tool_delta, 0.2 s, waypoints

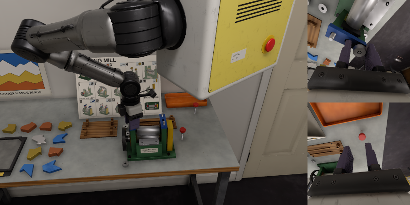R 199 642 1123, 0 100 0, 100 0 8, 30. L -88 651 794, 0 100 0, 45 0 -89, 32. Base. Camera 830, 0 57 82, 100 1 0

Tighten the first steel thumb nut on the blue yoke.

R500500500 L500501501500500450500 B500500500
